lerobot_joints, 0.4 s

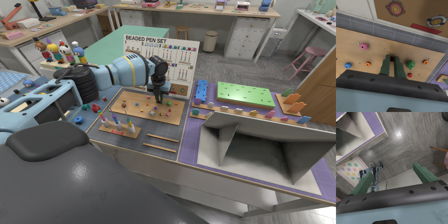R joints 25 116 19 103 119 -99 20, 390 -467 352, 0 0 -100, 0 -100 0, 110. L joints 101 39 -83 62 81 -82 39, 621 343 14, -1 0 -100, 27 -96 0, 13. Torso joints 402. Base. Head 30 48. Camera 184 39 515, 58 33 -74, 50 -87 0
{"right_j1.pos": 25.0, "right_j2.pos": 116.0, "right_j3.pos": 19.1, "right_j4.pos": 103.0, "right_j5.pos": 119.5, "right_j6.pos": -99.0, "right_j7.pos": 20.2, "right_grip.pos": 100, "left_j1.pos": 101.2, "left_j2.pos": 38.7, "left_j3.pos": -83.0, "left_j4.pos": 62.4, "left_j5.pos": 80.6, "left_j6.pos": -82.1, "left_j7.pos": 39.0, "left_grip.pos": 11, "t1.pos": 402.5, "forward.pos": 0.0, "left.pos": 0.0, "turn_left.pos": 0.0, "pan.pos": 29.9, "tilt.pos": 48.1}

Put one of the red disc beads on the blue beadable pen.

{"right_j1.pos": 25.2, "right_j2.pos": 116.0, "right_j3.pos": 19.2, "right_j4.pos": 103.0, "right_j5.pos": 119.5, "right_j6.pos": -99.2, "right_j7.pos": 20.2, "right_grip.pos": 100, "left_j1.pos": 105.9, "left_j2.pos": 44.5, "left_j3.pos": -82.4, "left_j4.pos": 72.3, "left_j5.pos": 82.7, "left_j6.pos": -87.7, "left_j7.pos": 42.9, "left_grip.pos": 9, "t1.pos": 401.7, "forward.pos": 0.0, "left.pos": 0.1, "turn_left.pos": 0.0, "pan.pos": 29.7, "tilt.pos": 48.1}
